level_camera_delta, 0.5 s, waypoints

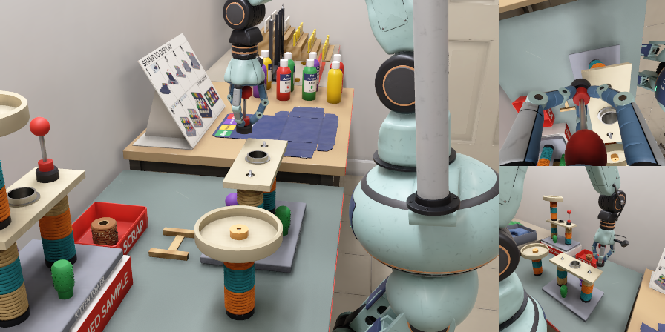R -13 450 1306, 0 100 0, 62 0 -79, 21, tips 0 -18 146, 16 9 147, -17 9 147. Base. Camera 706, 0 40 92, 100 0 0

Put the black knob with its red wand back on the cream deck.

R548507468499491500485t500504498i495496497m505497497 B500500500
